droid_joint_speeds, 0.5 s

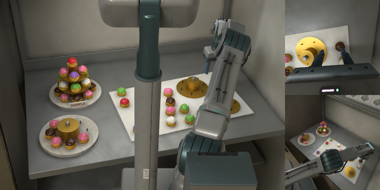R joints 22 63 19 54 -15 57 -22, 759 -148 79, 15 5 -99, 27 -96 -1, 52. Torso joints 537. Camera -719 163 1068, 79 0 -61, 0 -100 1

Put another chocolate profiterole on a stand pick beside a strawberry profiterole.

[0.01, 0.14, -0.01, -0.25, 0.00, 0.09, -0.06, 0.52, 0.000]
